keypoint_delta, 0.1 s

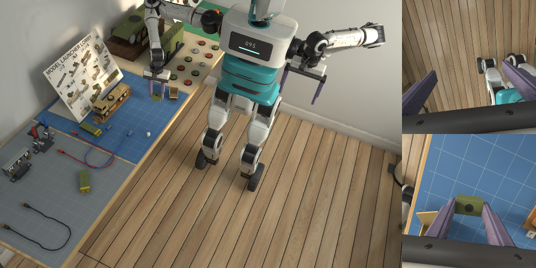R -116 1343 1482, 0 100 0, -98 0 20, 49. L 486 1007 1170, 0 100 0, -91 0 42, 128. Base. Camera 2191, 6 74 67, 100 -9 0

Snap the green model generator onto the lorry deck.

R471468500492499501512501501 L500500500 B500500500
